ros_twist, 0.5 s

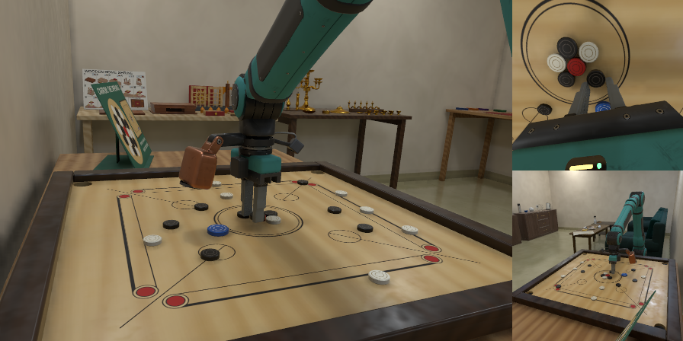R 790 -34 29, 0 0 -100, -97 -23 0, 31. Base. Camera 107 215 289, 91 -34 -23, -33 -94 5

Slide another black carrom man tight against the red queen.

twist: {linear: {x: -0.001, y: -0.002, z: -0.001}, angular: {x: 0.00, y: 0.00, z: 0.04}}
gripper: {position: 0.028}
cmd_vel: {linear: {x: 0.000, y: 0.000}, angular: {z: 0.000}}
